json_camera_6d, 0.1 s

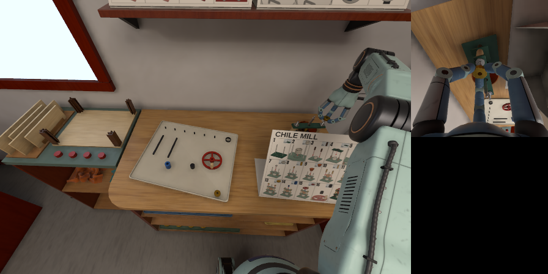R 546 -88 726, 0 63 78, -69 56 -46, 21, tips 0 -18 146, 16 10 146, -17 9 147. Base. Camera 701, 0 -63 -77
{"arm": {"position": [0.546, -0.088, 0.726], "rotation": [0.721, 0.539, -0.435, -0.693, 0.558, -0.457], "gripper": 0.021, "thumb": [0.000, -0.018, 0.146], "index": [0.016, 0.010, 0.146], "middle": [-0.017, 0.009, 0.147]}, "base": [0.000, 0.000, 0.000]}

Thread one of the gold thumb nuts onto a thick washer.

{"arm": {"position": [0.546, -0.087, 0.725], "rotation": [0.721, 0.540, -0.435, -0.693, 0.558, -0.456], "gripper": 0.006, "thumb": [0.000, -0.009, 0.142], "index": [0.005, 0.005, 0.141], "middle": [-0.003, 0.000, 0.140]}, "base": [0.000, 0.000, 0.000]}
